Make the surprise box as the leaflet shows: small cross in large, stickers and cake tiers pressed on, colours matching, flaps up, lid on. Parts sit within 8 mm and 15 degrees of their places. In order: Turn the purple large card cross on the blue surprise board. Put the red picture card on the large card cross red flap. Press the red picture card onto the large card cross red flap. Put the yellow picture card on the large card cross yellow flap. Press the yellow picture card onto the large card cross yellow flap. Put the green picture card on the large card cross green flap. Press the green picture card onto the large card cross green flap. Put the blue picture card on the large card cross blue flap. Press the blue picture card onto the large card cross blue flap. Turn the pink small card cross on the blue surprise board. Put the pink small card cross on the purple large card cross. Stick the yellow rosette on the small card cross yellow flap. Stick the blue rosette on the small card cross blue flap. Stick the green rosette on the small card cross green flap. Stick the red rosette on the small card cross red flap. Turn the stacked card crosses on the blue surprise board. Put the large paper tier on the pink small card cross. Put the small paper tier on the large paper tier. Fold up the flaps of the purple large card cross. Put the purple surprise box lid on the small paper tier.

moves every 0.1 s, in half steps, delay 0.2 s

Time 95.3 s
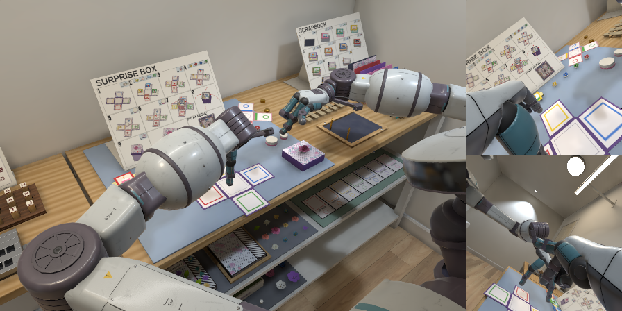C537 R539642465441571461441429462000t581607604i524573657m508554593e686620454 L489663449497600505537506407067t521502653i521383656m508446593e437615326

R411526458500514502500t451443491 L389504499500556498500t500490499i500508500e484512440
R416524459500514502500t451443491 L393504499500556498500t501490493i500510496
R417524457500514502500t453445492i500500499 L395502497500554498500t502490487i501511491
R418524459500514502500t454445492i499500499 L396500496498554498500t500497494i500505494
R424542462500514502500t452443491 L395504497498556500500t499500498i501504492
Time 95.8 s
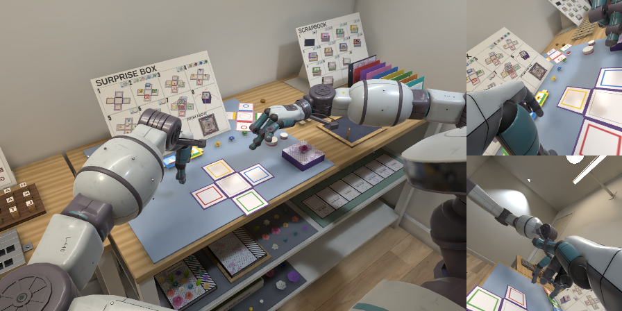C537 R516648454437571468436430469000t581607604i524573657m508554593e675622458 L462664448500600503488503401043t522485649i522397652m508446593e432617309

R435560469500512502500t452443491 L391504499496558501500t500499497i501502496
R459568479t453445492 L389506499496558501500t500495492i501503493e516510560
R483560492t453445492i500501499 L389504499496558503500t499498496i500500498
R498538500t452443491 L399504498496554503500t500500499
R502516500t452443491 L413508498496548503500
